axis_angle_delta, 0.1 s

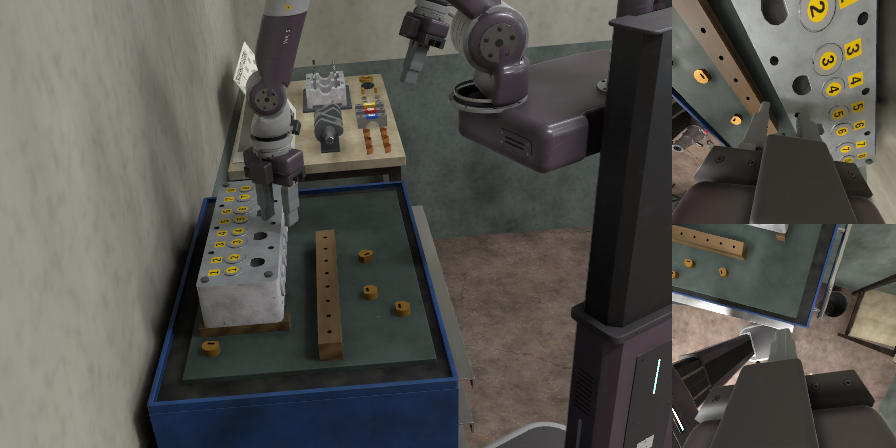R 343 160 272, 2 40 -92, 100 -4 0, 0. L 204 532 140, 1 2 -100, 87 49 2, 40. Base. Camera -854 950 736, 78 -39 -48, -48 -87 -8

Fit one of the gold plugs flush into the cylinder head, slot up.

right position: 0.0 0.0 0.0
left position: -4.4 -2.7 -0.8; rotation: -0.07 0.09 -0.99 7.0
base: 0.0 0.0 0.0
